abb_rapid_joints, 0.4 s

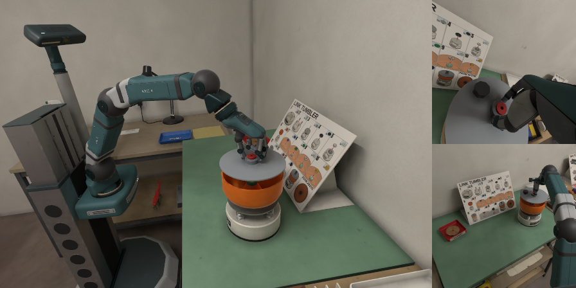R joints 29 26 60 57 6, 638 -298 242, 4 5 -100, 83 -56 0, 20, tips 15 22 124, 15 70 125, 7 44 63. Torso joints 413. Camera 519 -873 575, 3 90 -44, 99 -7 -8
MoveAbsJ [29.0,26.1,59.6,57.0,6.2], vmax, fine, tool0;
g_MoveTo 20.4;
Set_thumb [14.9,21.9,124.0];
Set_index [14.7,70.1,125.1];
Set_middle [6.5,44.5,63.3];
Set_torso [412.7];

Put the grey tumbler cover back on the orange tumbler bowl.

MoveAbsJ [28.9,25.8,61.5,55.4,6.2], vmax, fine, tool0;
g_MoveTo 5.0;
Set_thumb [16.0,40.2,119.3];
Set_index [17.3,52.1,120.1];
Set_middle [6.5,44.5,63.2];
